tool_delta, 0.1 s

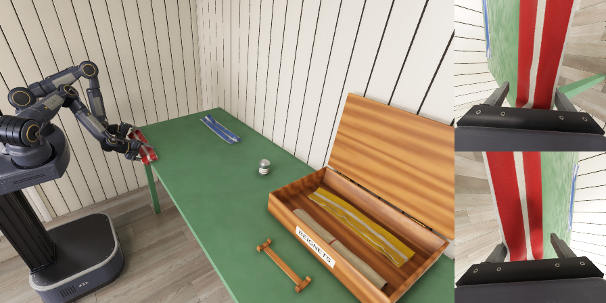R -462 790 1194, 70 57 43, 48 -82 30, 84. L -594 789 1402, 70 57 43, -48 82 -30, 87. Base. Camera 794, 0 55 84, 100 1 0

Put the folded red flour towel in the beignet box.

R500498494500500500494 L500502494500500500498 B500500500
